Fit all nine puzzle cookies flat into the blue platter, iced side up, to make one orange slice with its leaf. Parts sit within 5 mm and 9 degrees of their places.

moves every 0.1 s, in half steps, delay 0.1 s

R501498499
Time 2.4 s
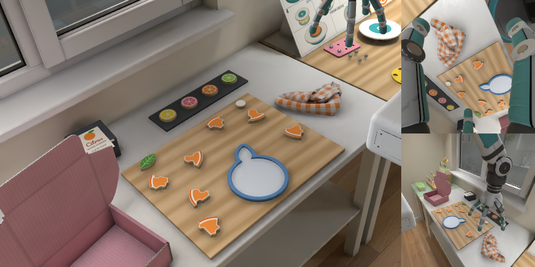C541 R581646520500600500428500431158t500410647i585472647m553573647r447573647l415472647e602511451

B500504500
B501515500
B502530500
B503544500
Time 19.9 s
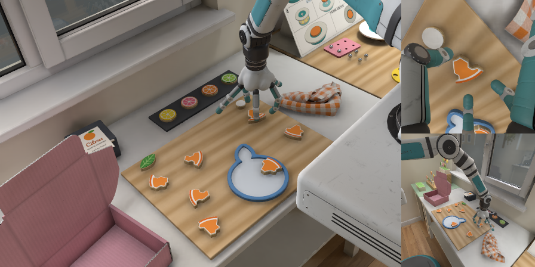C541 R523714525500600500549500413079t500452647i613463629m528538647r472539646l388464629e547573464

R500498497
hold
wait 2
R500510500t500504500m498497500r502497500
R500522500t500508500m496494500r504494500
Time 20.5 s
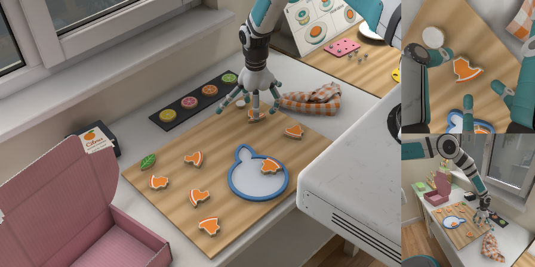C541 R522714525500600500550500413079t500452647i613463629m528538647r472539646l388464629e547574464

R501526499t500511500m494492500r505492500
R500520500t500511500m493491500r506491500
R501512499t500506500m497496500r506492500
R500506497t500505500m497496500r503496500
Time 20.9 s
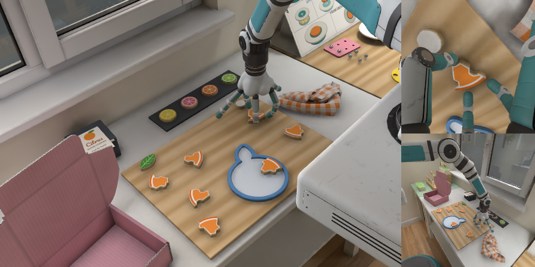C541 R522719526500600500550500413057t500464647i613463629m522530647r478530646l388464629e547578465

Rt500502500m500499500r500501500
Rt500505498i499501501m498497499r501499499l501500501
Rt500508497i497502503m496495498r503495498l505501504
R501498499t500509496i494502506m495493497r504493497l506502505
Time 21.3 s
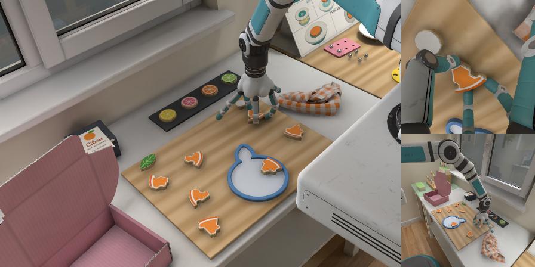C541 R522720525500600500550500413053t500467647i612463630m521529647r480529646l388464630e547578465

R501492499i494502505l506502505
R501484499t500508497i494502505r504493498l506502505
R501474499i493502505l506502505
R501468496i496501503m496493498l506502504
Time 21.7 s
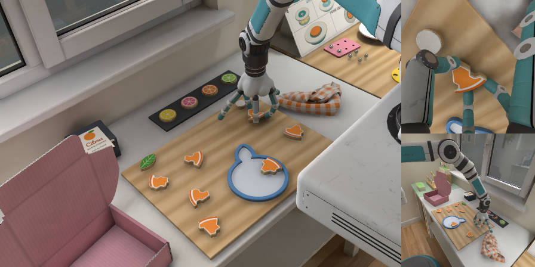C541 R522718525500600500550500413051t500468646i604466637m520528646r480528646l394466635e547577465

R502470486500494500500l506502504
R503478470500488500500l506502504
R507484443500478500500l507502504
R509488418500470500500l507502504
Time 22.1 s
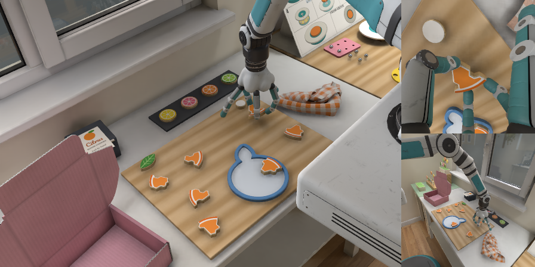C541 R523713521500600500555500416051t500468646i600468640m520528646r480528646l402468641e546568462

R510490396500462500500
R512492382499454499500l505502503
R513492378499452499500
R512494379500452500500
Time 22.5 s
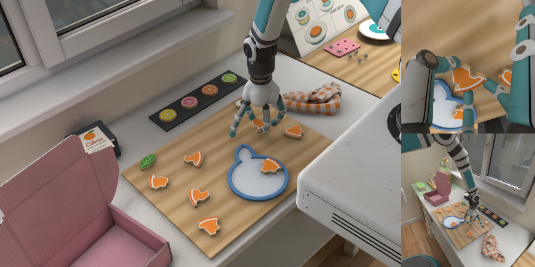C541 R525711498500600500578500437051t500468646i600467640m520528646r480528646l409470644e544555456

R512498379499450501500
R513500381499448501500
R514502392500452500500
R510504408499460499500
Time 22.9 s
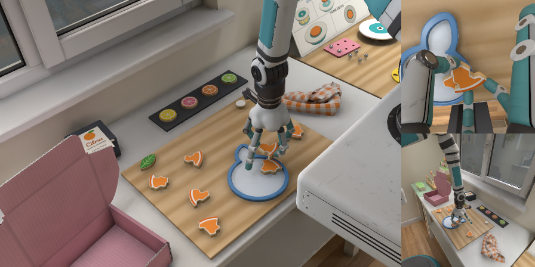C541 R527711472500600500596500471051t500468646i600467640m520528646r480528646l410471645e539549450

R507508435499472499500
R506512459499482501500
R505508480499492501500
hold
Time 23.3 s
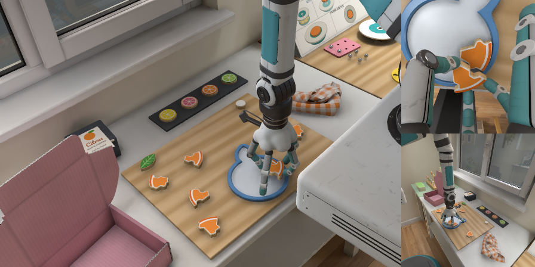C541 R528713460500600500599500490051t500468646i600467640m520528646r480528646l411471645e536549449

hold
Rr503493497
R500498500500500500500
hold
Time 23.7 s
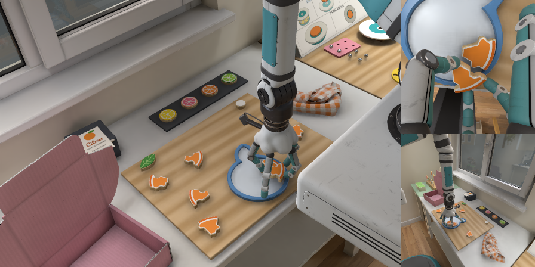C541 R528713460500600500599500490051t500468646i600467640m520528646r480527646l411471645e536549449

R501500499t500507498m497494498r502495499
R501504499t500506498m498495498r501496499
R500510500500502500500t500505498m498496498l499500499
R500514500i501500499m499496499l498499499
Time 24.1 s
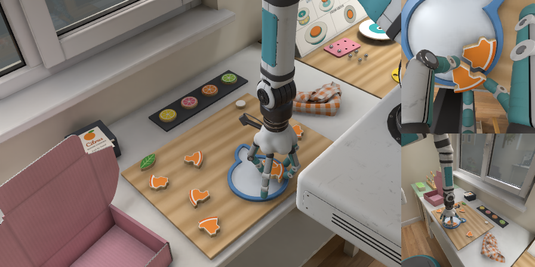C541 R528714460500600500599500489051t500467647i600467640m520528646r480527646l411471645e535550449

R501516499t500505499i502499498r501497499l496499498
R501514499t500505499i503499498m499497499l495498497
R503508500t500504499l496498497
Ri506498496l496498498
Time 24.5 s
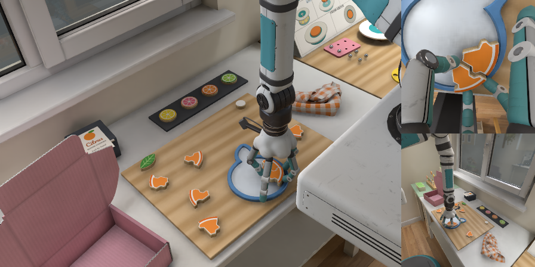C541 R528717460500600500599500489052t500467647i599468641m520528646r479527646l407470643e534553450

Rl497499498
R501498499l497499498
Rr501498499
R501500499t500502500i501500499m500499500r500499500l499500500
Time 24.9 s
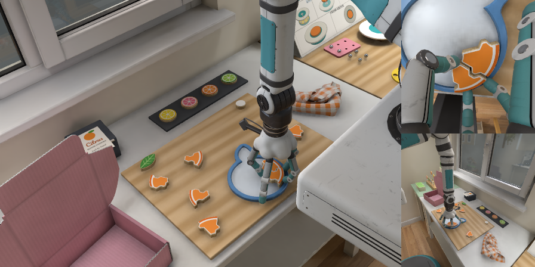C541 R528717460500600500599500489052t500466647i602467638m520528646r479527646l403468641e534553450

R503500500500498500500t500499500i499500500m500499500r500499500l501500501
R503500500i500499500m500501500r499500500
Ri502499499m501501500r499501500
Rt500500499
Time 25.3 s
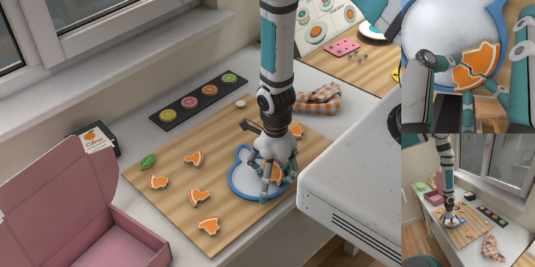C541 R528717460500600500599500490054t500465647i600467640m520529646r479528646l403468641e534554450

Rt500499500m501501500r499502500
R500496500t500495500i502500499m503504500r497504500l499500500
R500494500t500491500i506499496m505507500r495507500l492498495
R503486500t500489500i507498494m507509500r494509500l489497492
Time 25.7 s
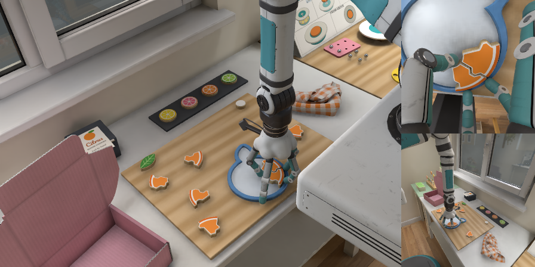C541 R528717460500600500599500490063t500460647i604466637m523532647r476532646l401468640e534553450

R503476500i508498493
R498474496500494500500i506498494r498504500l491497493
R490480488500484500500i504499496l493498494
R474486475500466500500
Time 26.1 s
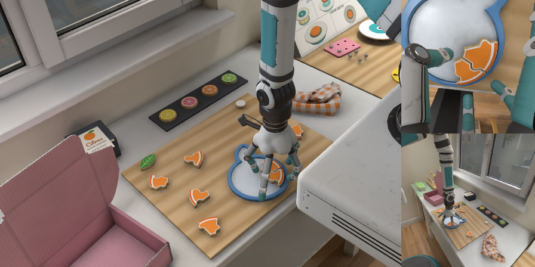C541 R527713459500600500600500493079t500453647i611464631m528539647r472538647l391465633e535550448

R456490462500444500500i502499499
R442492448500424500500
R430494440500410500500
R424498434499402501500
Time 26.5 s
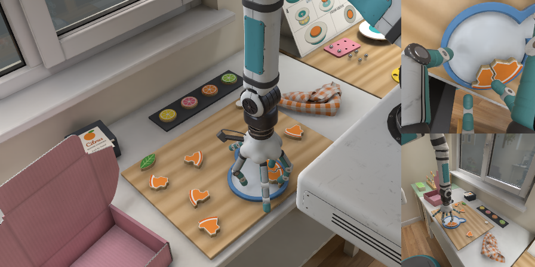C541 R514711449501600500588499547079t500452647i613463629m528539647r472538647l388464629e525547438

R424500432499402501500
R424500432499402501500
R424500434499402501500
R429502438499410501500
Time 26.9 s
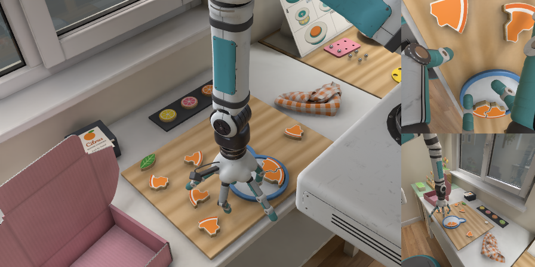C541 R497711434500600500533500595079t500452647i613463629m528539647r472538647l388464629e513548424

R437504444499420501500
R451506456500436500500
R468508473500458500500
R484508485499478501500
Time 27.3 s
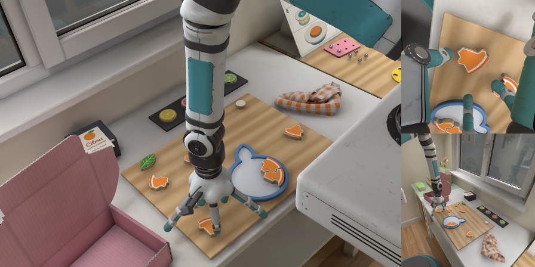C541 R486713424501600500485500599079t500452647i613463629m528539647r472538647l388464629e507551415

hold
hold
hold
hold
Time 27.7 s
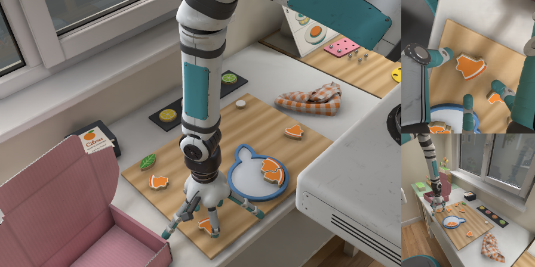C541 R485713424500600500482500598079t500452647i613463629m528539647r472538647l388464629e506551415

hold
R504498501
hold
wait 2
R501510499t500505499m498497500r502497500
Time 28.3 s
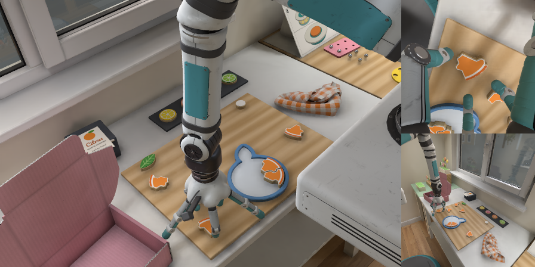C541 R485713424500600500482500598079t500452647i613463629m528539647r472538647l388464629e506551415

R500522497t500508499m496494500r504495500
R500528497t500511500m494492500r506492500
R500524497t500511500m493491500r507491500
R503514497t500501500m499499500r501499500
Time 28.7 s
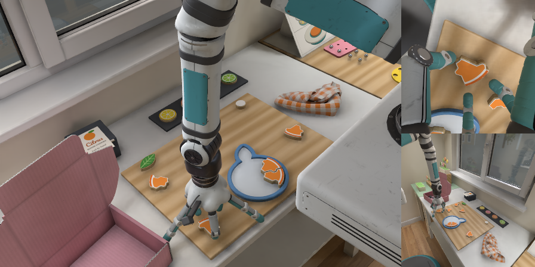C541 R485718423500600500482500598064t500462647i613463629m524533647r476533647l388464629e504556415

R503504500t500504499i498501502m497496499r503496499l502500502
R501500501t500508497i495502505m496494498r504494498l506502505
Rt500511497i494502505m494492498r506492498
Ri494502505l506502505
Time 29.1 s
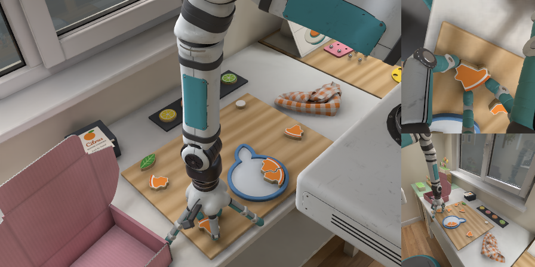C541 R485720423500600500482500598053t500467646i610464632m521529646r480528646l391465632e504557415

Ri494502505m496494498l506502505
R503492500i494502505l506502505
R503486500i494502505l506502504
R503474500l506502504
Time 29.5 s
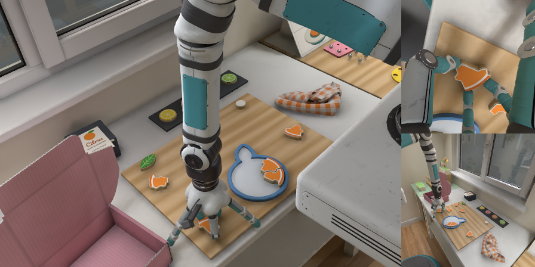C541 R485719423500600500482500598052t500467646i603466637m520528646r480528646l398467638e504556415

R503468500500498500500l505502504
R507472501500488500500l506502504
R511482505500476500500l504501502
R520488514500456500500l500500499
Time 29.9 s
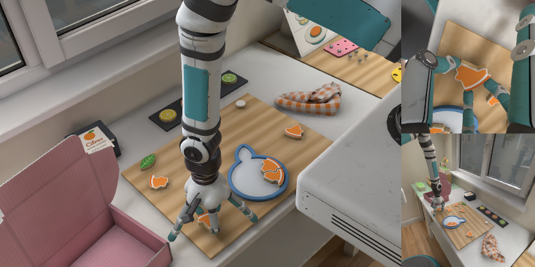C541 R485714423500600500476500597052t500467646i600468640m520528646r480528646l404469643e506551415

R526490519500434500500l500500499
R533490523500420500500l503501501
R535492524500412500500l506502503
R536494526500410500500
